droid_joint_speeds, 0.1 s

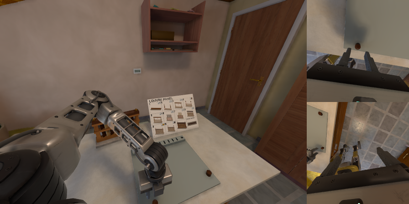R joints 122 58 -87 120 -59 107 -113, 320 -220 411, 0 0 -100, 0 -100 0, 110. L joints 89 53 -120 134 -114 70 141, 280 189 98, 0 1 -100, 82 -57 -1, 41. Torso joints 479. Base. Head 39 25. Camera 112 58 585, 70 57 -42, 63 -78 0

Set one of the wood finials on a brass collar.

[-0.01, 0.01, 0.00, -0.01, -0.01, 0.00, -0.01, 0.00, -0.15, -0.10, -0.03, -0.09, -0.16, -0.06, 0.09, 0.63, 0.000, 0.000, 0.000, 0.00, 0.00, 0.00]
